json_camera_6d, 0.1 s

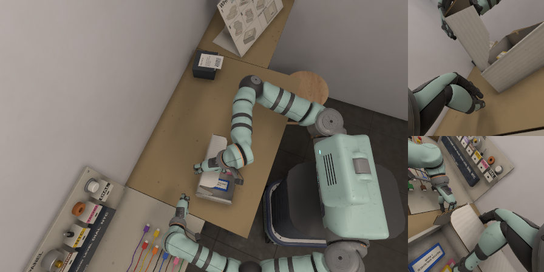R 22 134 985, 4 37 93, -100 -1 5, 81, tips 13 -16 100, 18 92 103, 3 90 105. L -70 273 1101, 15 -5 99, 3 100 4, 3, tips 12 -32 104, 18 -47 106, 3 -47 105. Base. Camera 1977, -8 -37 -93
{"right": {"position": [0.022, 0.134, 0.985], "rotation": [-0.022, 0.929, -0.370, -0.999, -0.005, 0.045], "gripper": 0.081, "thumb": [0.013, -0.016, 0.100], "index": [0.018, 0.092, 0.103], "middle": [0.003, 0.090, 0.105]}, "left": {"position": [-0.070, 0.273, 1.101], "rotation": [0.989, -0.023, -0.147, 0.029, 0.999, 0.041], "gripper": 0.003, "thumb": [0.012, -0.032, 0.104], "index": [0.018, -0.047, 0.106], "middle": [0.003, -0.047, 0.105]}, "base": [0.000, 0.000, 0.000]}

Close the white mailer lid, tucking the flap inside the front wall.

{"right": {"position": [0.020, 0.122, 0.955], "rotation": [-0.022, 0.929, -0.370, -0.999, -0.005, 0.045], "gripper": 0.081, "thumb": [0.013, -0.012, 0.103], "index": [0.018, 0.090, 0.104], "middle": [0.003, 0.089, 0.106]}, "left": {"position": [-0.070, 0.273, 1.101], "rotation": [0.989, -0.023, -0.147, 0.029, 0.999, 0.041], "gripper": 0.003, "thumb": [0.012, -0.032, 0.104], "index": [0.018, -0.047, 0.105], "middle": [0.003, -0.048, 0.105]}, "base": [0.000, 0.000, 0.000]}
